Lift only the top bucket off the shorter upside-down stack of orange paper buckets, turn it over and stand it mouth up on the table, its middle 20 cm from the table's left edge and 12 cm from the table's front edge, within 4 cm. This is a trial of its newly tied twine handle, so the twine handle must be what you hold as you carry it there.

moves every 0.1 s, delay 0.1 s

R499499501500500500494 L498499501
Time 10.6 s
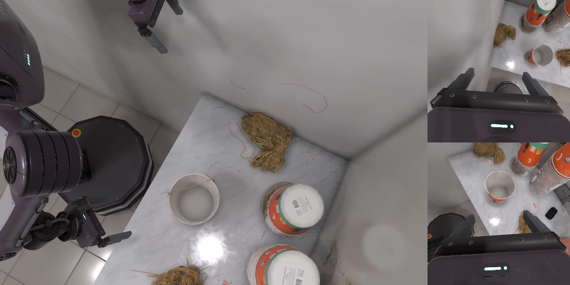C572 R437737276557579522559480422110e436626285 L473690387540591488472500404110e384604439

R504496503500502500500e498492508
R513491506500504500484e493480518
R524486509501507500500e489470530
R533482511501509501483e492471543
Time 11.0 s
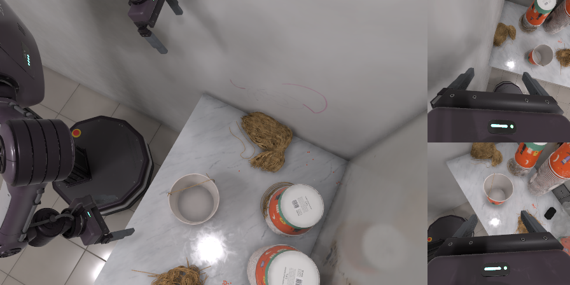C572 R443734278558579519554481418094e433618292 L473690387540591488472500404110e384604439

R538480513501511501500e496476555
R542479513501513501487 L499500501
R544479513501513500500
R544479513501513499487
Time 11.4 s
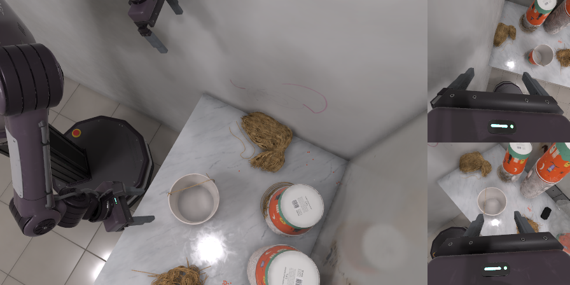C572 R463725284559580510538483409069e430610319 L473690388540591488472500404110e384604439

R545480512502514499500e489498555
R545480511502514499486e488502549
R545481512502514499500e489506544
R546482512502515498486e491509537
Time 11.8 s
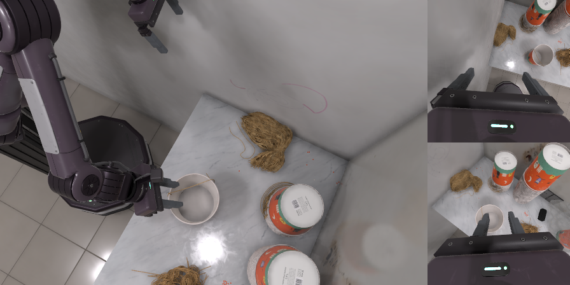C572 R486716290561579498515486402035e425610341 L473690387540591488472500404110e384604439

R547484511502515498500e492504522
R547485511502515498493e494500508
R548485509502515497500e498501504
R547486508502515496500e504504501
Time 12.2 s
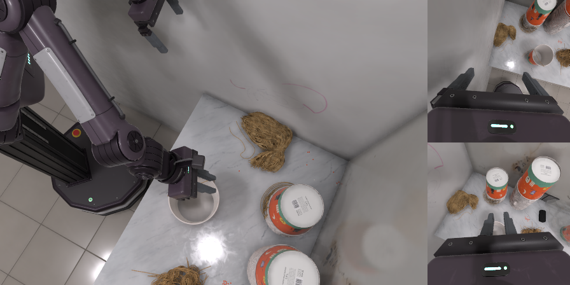C572 R509709294562577486492489401021e422611347 L473690388540591488472500404110e384604439

R547487508503515496500e510508501
R548488508503515496500e516512501
R549491508502516496500e520516500
R549492507502516495500
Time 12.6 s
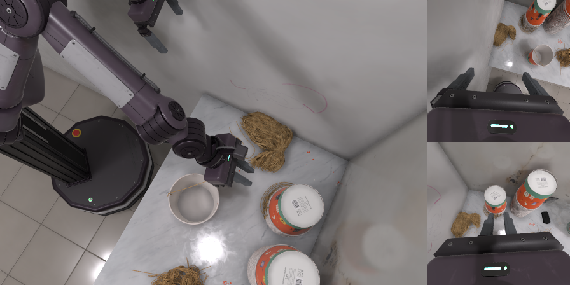C572 R528705297562575476471493404021e427615347 L473690387540591488472500404110e384604439

R549493505502515494500e526526502
R549494504502515494500e529535505
R549496503502516493500e530540502
R549498502502516493500e531545497
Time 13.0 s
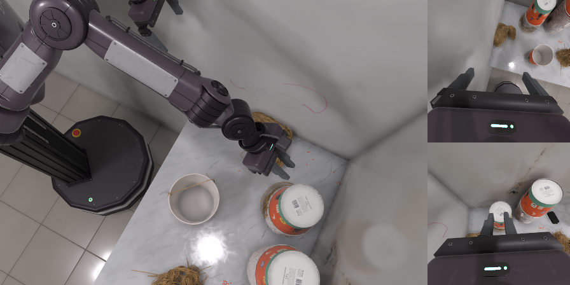C572 R552703300562570464449500414021e439629348 L473690387540591488472500404110e384604439

R545499502501512494500e530545490
R538501502500507496500e527541483
R529501500500503498500e523536479
R522501499
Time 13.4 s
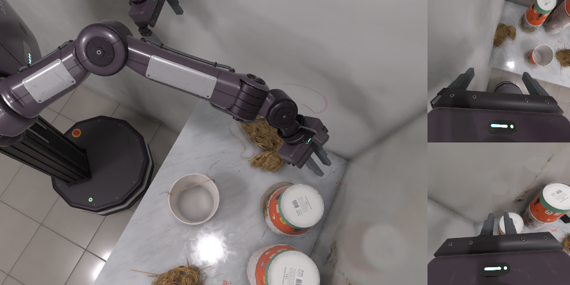C572 R570704302560567457438505421021e450645343 L474690388540591488472500404110e384604439

R512501499
R503499499
hold
hold
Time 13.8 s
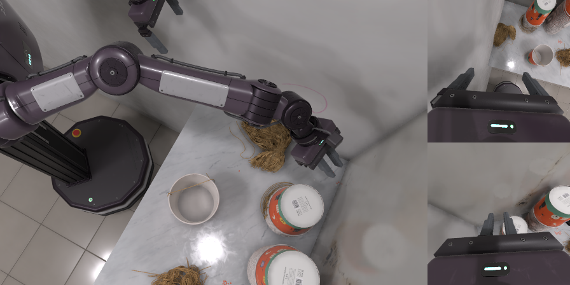C572 R574704301561567457439505421021e452649339 L473690387540591488472500404110e383604439

hold
hold
hold
R496498501
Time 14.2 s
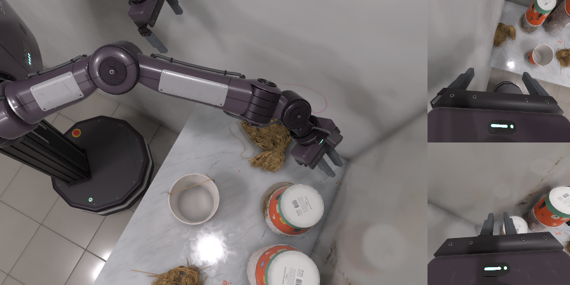C572 R574704301561567457439505421021e452649339 L473690388540591488472500404110e384604439

R495498501
hold
R497498501
hold
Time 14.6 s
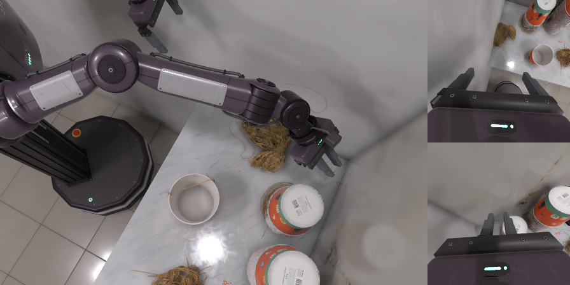C572 R573704301561567457439505421021e452648339 L473690388540591488472500404110e384604439

hold
R498502500 L498502500
R497506501e503513496 L498507501e503509499
R497511501e502519497 L498513501e503516499
R498516501e502523496 L499517501e503520499
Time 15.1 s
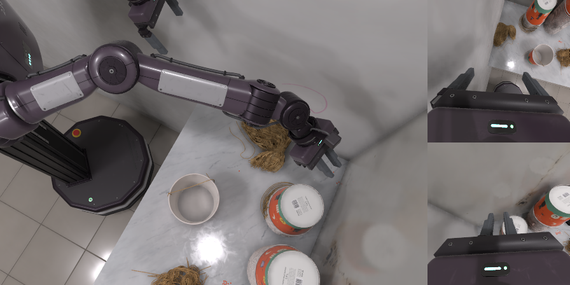C572 R573707301561567457439505421021e452652340 L473693387540591488472500404110e384607439

R498521501e503525496 L499521501e504522500
R498526501e503527496 L498525501e506524500
R498522501e503526496 L498523500e505523500
R497518500e502524497 L498519500e503521499
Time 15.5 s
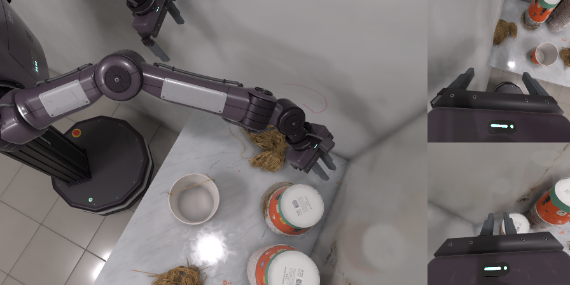C572 R574718301561567457439505421021e452662339 L473704387540591488472500404110e385616439

R497517501e502524497 L498518501e503521499
R497517501e502524496 L498517501e502521499
R497518501e502524496 L498518501e503522499
R498519500e502525496 L499520501e503522499
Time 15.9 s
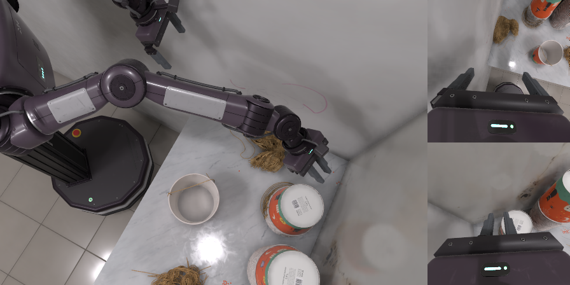C572 R573727301561567457439505421021e452670340 L473713387540591488472500404110e384625439

R498519501e503525496 L499520501e503522499
R498519501e502525496 L498520501e503522500
R498519501e502525496 L498519500e503522500
R497518500e502524496 L498518500e503522499
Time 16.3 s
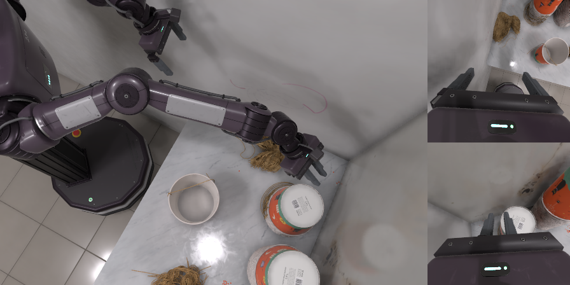C572 R574735301561567457439505421021e452680339 L473721388540591488472500404110e385635439

R497518500e502525496 L498519501e503522499
R498519501e502526497 L499521501e503522499
R498520501e502525496 L499520501e503522499
R498520501e502524496 L499519501e503522500
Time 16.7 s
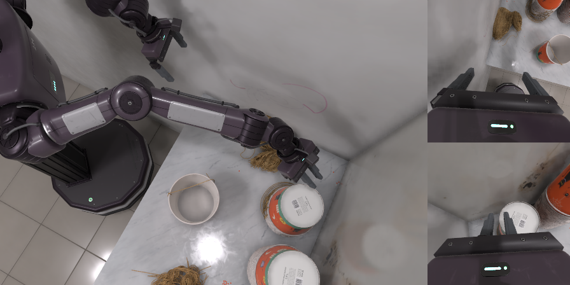C572 R573744301561567457439505421021e452689339 L473730387540591488472500404110e385644439

R498517501e502524496 L498517501e502521500
R498512501e502521496 L498513500e500520499
R497506501e501515496 L498507500e500514499
Le502506499
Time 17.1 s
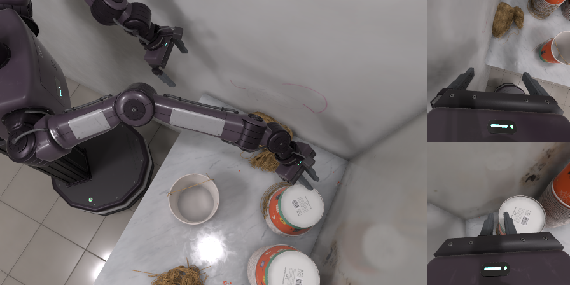C572 R573752301561567457439505421021e452696339 L473738387540591488472500404110e384652439

hold
hold
hold
hold
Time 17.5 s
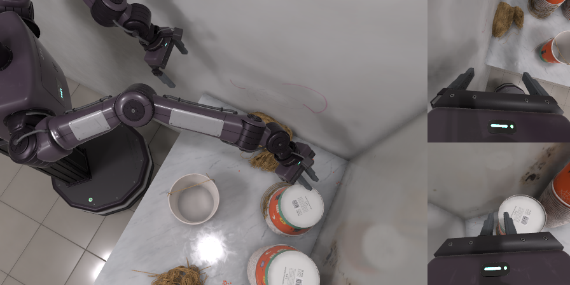C572 R573751301561567457439505421021e452696339 L473738387540591488472500404110e384651439

R503504498 L499500501
R507509496501500500500
R509513495501500501500
R508513495
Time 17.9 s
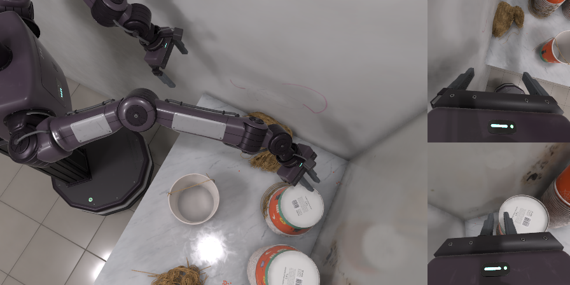C572 R576755300560568458439505421021e455701333 L473738388540591488472500404110e384652439

R504512496
R500509499
R497506502
R497504501
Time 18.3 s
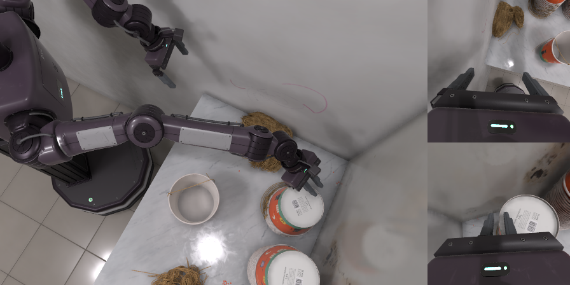C572 R579760299560568458439505421021e456706330 L473738387540591488472500404110e384651439

hold
R497502500
hold
R496502500501500500479
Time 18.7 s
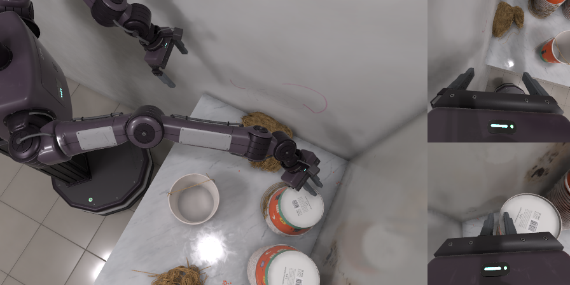C572 R579760299560567458439505421021e456707329 L473738387540591488472500404110e384652439

hold
R497502501500500501500
hold
hold
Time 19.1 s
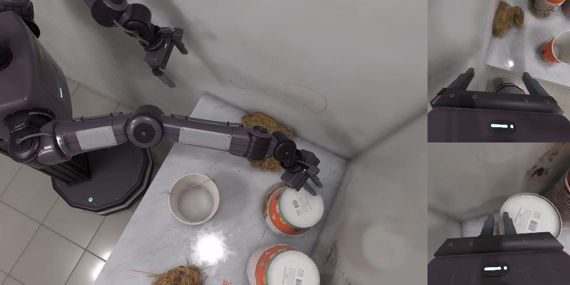C572 R579761299560568458439505421006e457707329 L473738388540591488472500404110e384652439

hold
hold
hold
R496500501500499500500
R495498501500498500500
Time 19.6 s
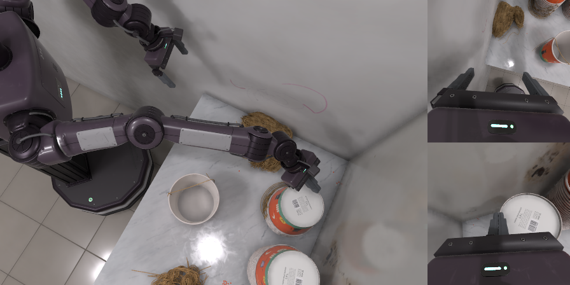C572 R579761299560568458439505421000e456707330 L473738387540591488472500404110e384652439

R495497502500496501500
R494496503500494501500
R493495504500491500500
R492495505500489500500e497494509
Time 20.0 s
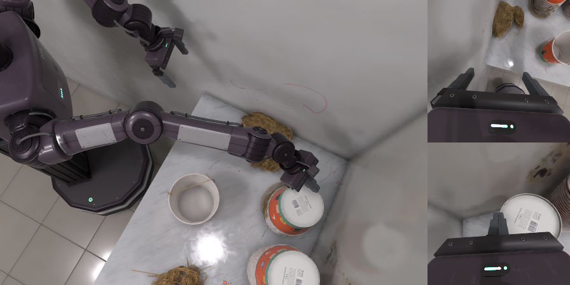C572 R578760299563568463445505417000e455702333 L473738387540591488472500404110e384651439

R491496505500488500500
R491497505500487500500
R491497504500486500500
R490497504500485500500
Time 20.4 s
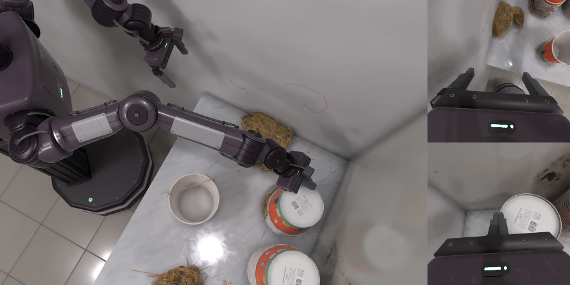C572 R575759301569568476463505407000e453698338 L473738388540591488472500404110e384652439

R490497504500485500500
R490498504500485500500
R490498503500484500500
R489498502500484500500
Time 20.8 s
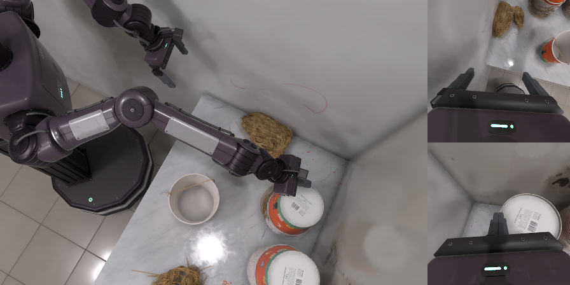C572 R571759303573568493486505401000e452695337 L473738387540591488472500404110e384652439

R489499501500485500500
R490499501500485501500
R490499501500484501500
R489499500500484500500
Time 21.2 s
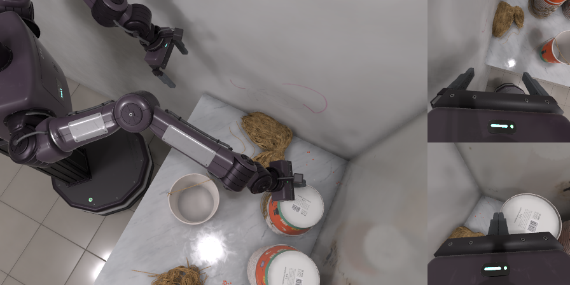C572 R567758303573568511510506401000e453694332 L473738388540591488472500404110e384652439

R489499499500485500500
R490499499500485500500
R490499499499484500500
R490499498499484500500
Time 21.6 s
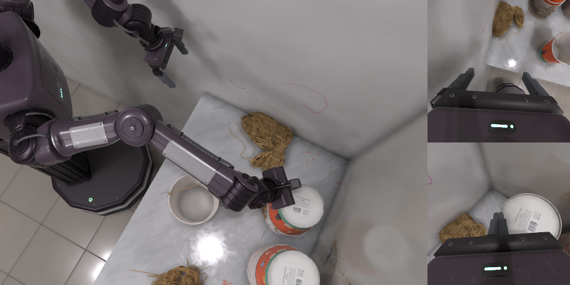C572 R564758303568568528534506406000e455696322 L473738388540591488472500404110e384652439

R491499497500485500500
R491499497500487500500
R491499497500488500500
R493499498500489500500
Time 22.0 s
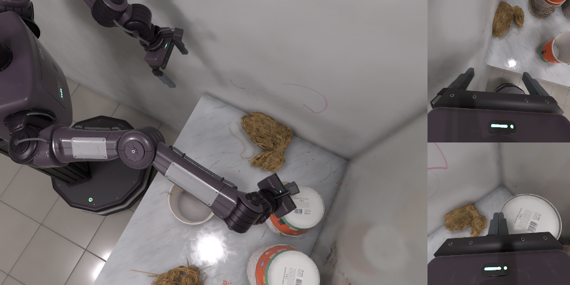C572 R560758302560568542553505416000e456701309 L473738387540591488472500404110e384652439

R494499498499491500500
R494498498499493500500
R495498500500496500500
hold
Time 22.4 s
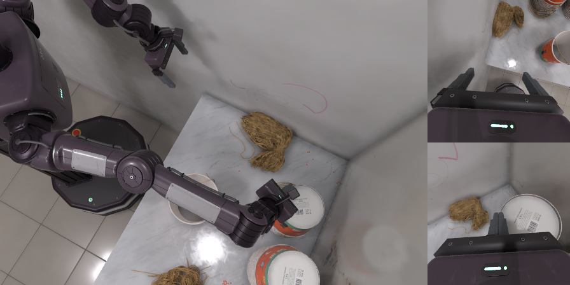C572 R559758300554568550564506423000e454707296 L473738387540591488472500404110e384652439

R497499502
hold
hold
hold
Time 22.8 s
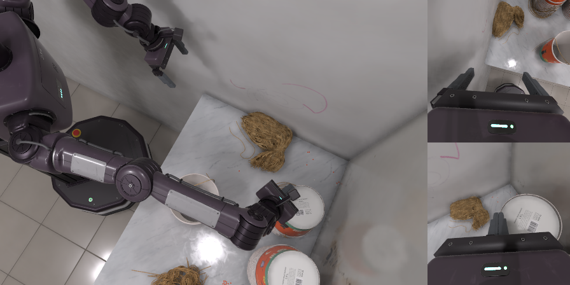C572 R559758300553568550564506423000e454707296 L473738388540591488472500404110e384652440

hold
R496499502
R495499503
hold
hold
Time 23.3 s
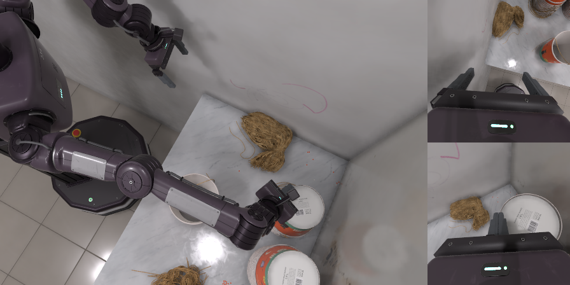C572 R558758301554568550564506423000e455706298 L473738387540591488472500404110e384652439

hold
hold
hold
hold
L502502496499499497500e509505502
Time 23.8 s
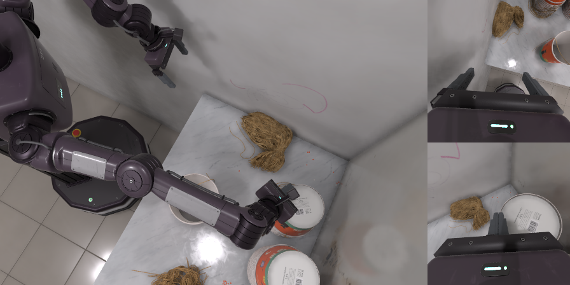C572 R558759301554568550564506423000e455706298 L473738387540591488472500404110e384652439

L507506491498498493500e514509504
L510509488497496491500e515509499
L512510485497495489500
R498499502 L516512483496495487500
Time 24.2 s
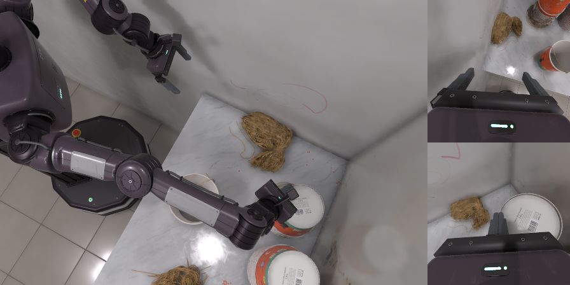C572 R558759301554568550564506423000e455706298 L479742381555583488478500402110e389655439

L516511480495495486500
L515511480496495485500
L514511481496495485500
L513509483496496487500
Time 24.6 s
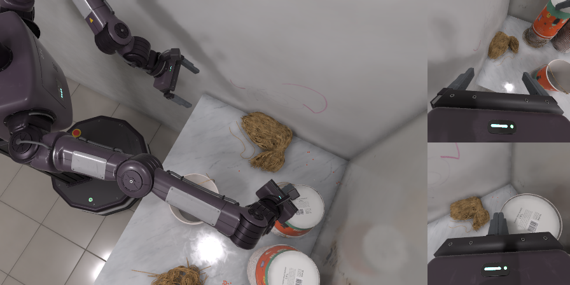C572 R558758300554568550564506423000e455706298 L486747373570570487485498401110e396659432

L511508486497496489500
L508506490497497492500
L505504493498498494500
L502502497
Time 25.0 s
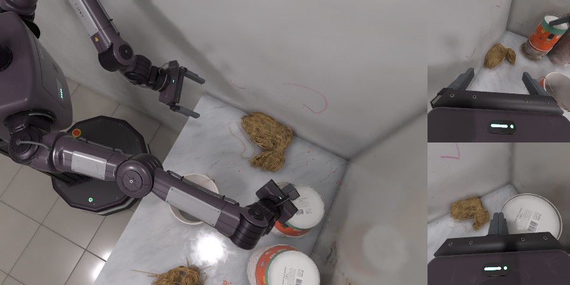C572 R558758300554568550564506423000e455706298 L490750368579560488489496401110e401663426

hold
L499499501500500499500
hold
hold
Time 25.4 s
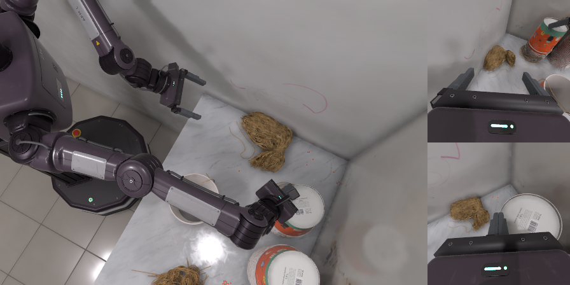C572 R558758301554568550564506423000e455706298 L491751367580559489489496401110e401663425

hold
hold
L498498501
L497498501
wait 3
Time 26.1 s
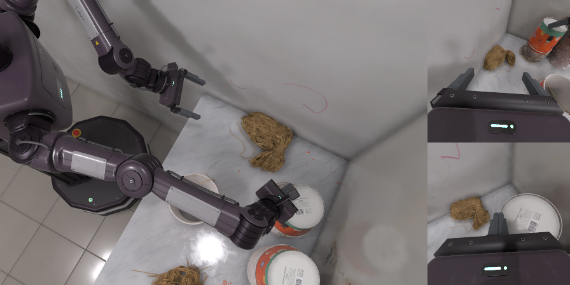C572 R558758301554568550564506423000e455706298 L490750367580559489489496401110e401663425

R499497497499499498500
R496501499500497499500
R493506501500496500500e495516481
R493506502500496500500e499506497 Le503505502
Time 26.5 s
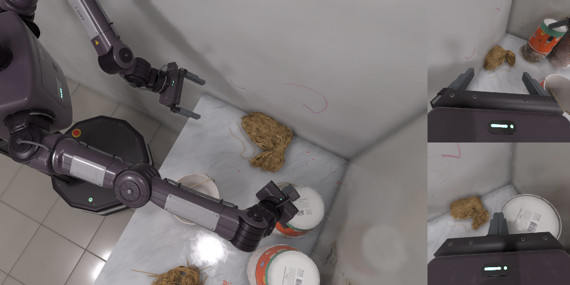C572 R558760300552568552567505426000e453710291 L490750367580559489489496401110e401662425

R495502502500496500500e501501503 Le502505502
R495501503500497501522e501501502
hold
R495501503
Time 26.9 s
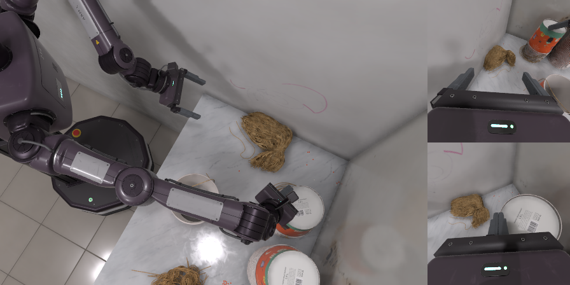C572 R558760300550568554569505428000e453710291 L490750368580559489489496401110e401663426

hold
hold
hold
R498500501499501500500
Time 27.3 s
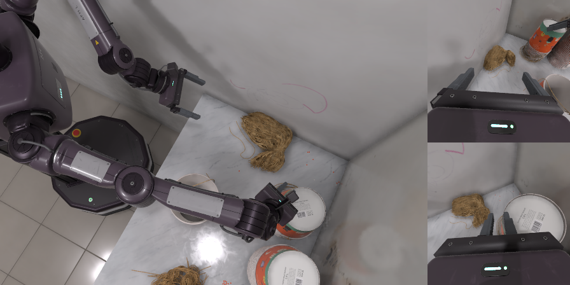C572 R557760300550568554570505428022e453710291 L490750367580559489489496401110e401663426

R500496500499504499500
R500496503500506500500e508496524
R499496508500508501500e508491533
R500494507500511500500
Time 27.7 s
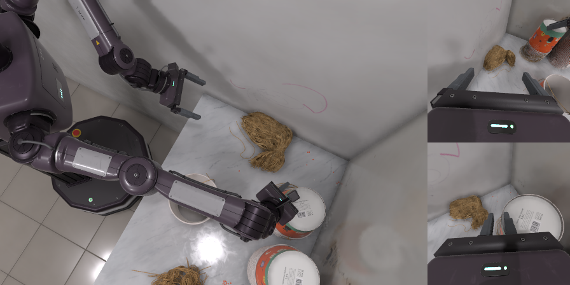C572 R559759300555568549563505423022e456707303 L491750367580559489489496401110e401663426

R502495507500514500500
R505497505499517500500
R507499504500518500500
R507498503500518500500
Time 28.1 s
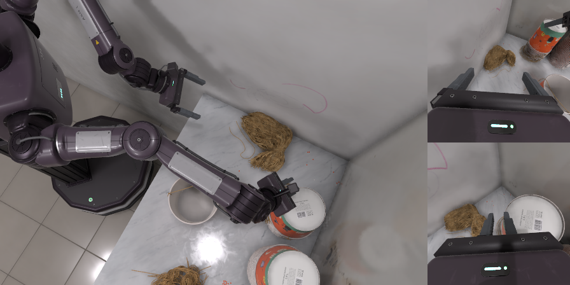C572 R562758303565568535543505410022e457703323 L490750368580559489489496401110e401663426

R507499502499518500500
R508499502500518500500
R508498502500518500500
R508498501500518500500
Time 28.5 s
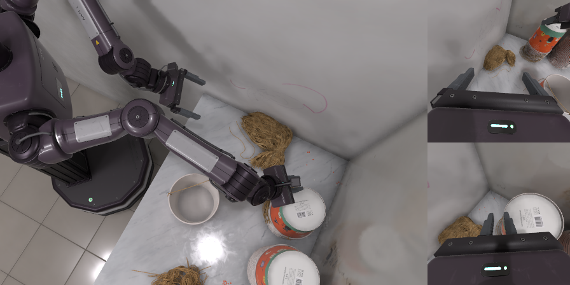C572 R566758303572568516516506401022e454702335 L490750367580559489489496401110e401663426

R508498500500518500500
R508499499499518500500
R508499499499517500500
R508499499500517500500
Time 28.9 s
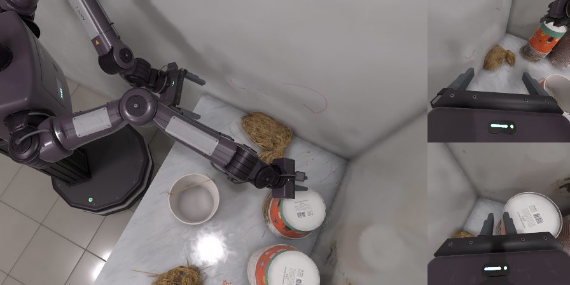C572 R570758303573568495489505401022e453702341 L490750367580559489489496401110e401663426

R508499498500518500500
R507499497499518500500
R507499497499518500500
R506498496500517499500
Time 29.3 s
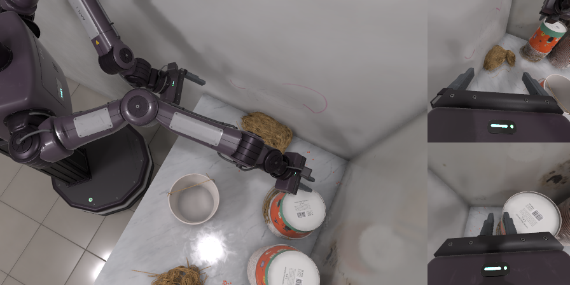C572 R575758301568568473459505409022e454704340 L490750367580559489489496401110e401663426

R505498495500515499500
R504499496500513500500
R502499497500511500500
R501498498500509500500
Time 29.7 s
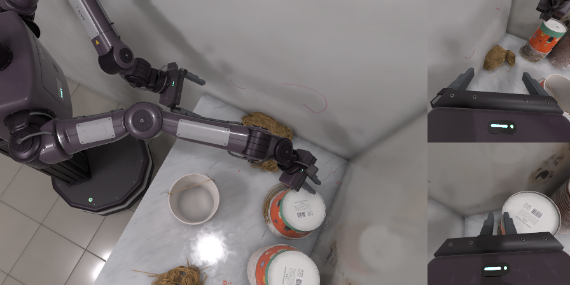C572 R578758299562568462443506418022e456707331 L490750367580559489489496401110e401663426

R498497499
hold
R496498502499500499500
R496499502
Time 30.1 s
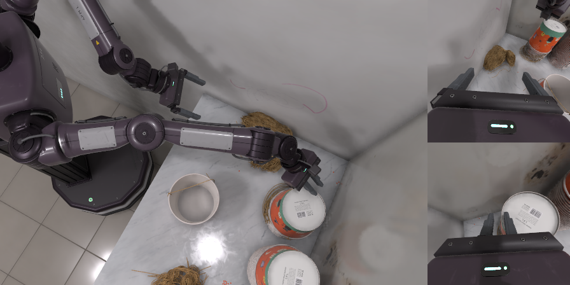C572 R578758299561568459440505420022e457709327 L490750367580559489489496401110e401663426

hold
hold
R498499496500499500500
R499499493500498500500
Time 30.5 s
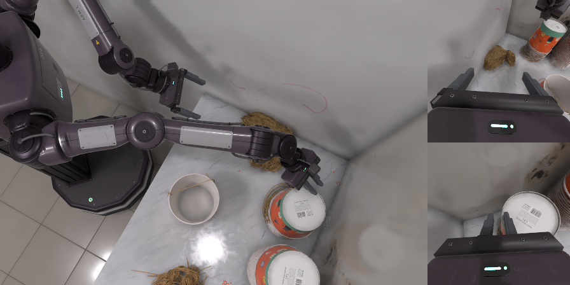C572 R579758299561568459440505420022e457709326 L490750368580559489489496401110e401663426

R498501495
R497503500
R496504501
R495503501
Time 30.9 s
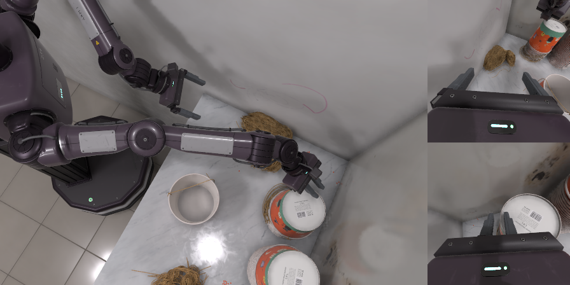C572 R580760297561568460441505419022e457710324 L490750367580559489489496401110e401663426

hold
R495500501
hold
R496500501500500500478
hold
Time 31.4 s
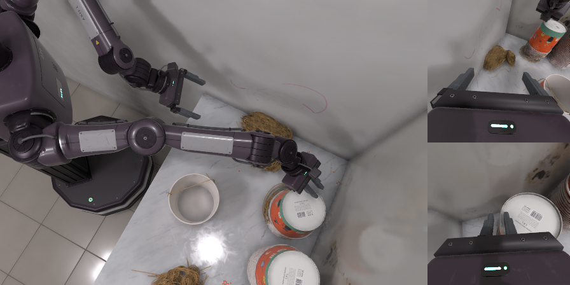C572 R579760297561568459441505419022e457711324 L490750367580559489489496401110e401663426

hold
hold
hold
hold
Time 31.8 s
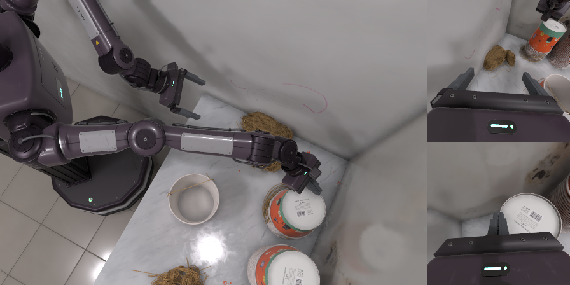C572 R580760297561568459441505419000e457711324 L490750367580559489489496401110e401663426

R495499501500499500500
R495497501500498500500
R495497502500497500500
R494496503500495500500
